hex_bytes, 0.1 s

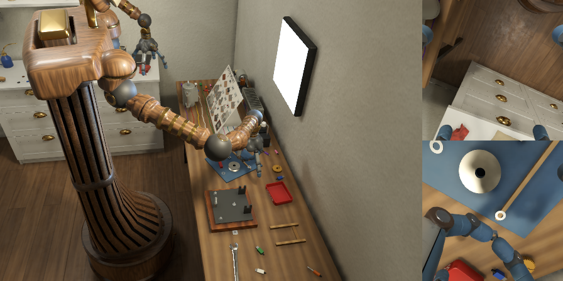R 235 1263 1347, 1 100 1, 93 -1 36, 6, tips 0 -13 163, 116 0 177, 0 13 163, -119 0 176. L -371 1039 1979, 0 100 0, -17 0 -99, 195, tips 0 110 179, 110 0 179, 0 -110 179, -110 0 179. Base. Camera 2166, 2 64 77, 100 -2 0

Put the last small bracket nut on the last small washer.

7287507B3800800800FFF800800800800800800800800800800800800800800800800800800000800800800800800800800800800800800800800800800
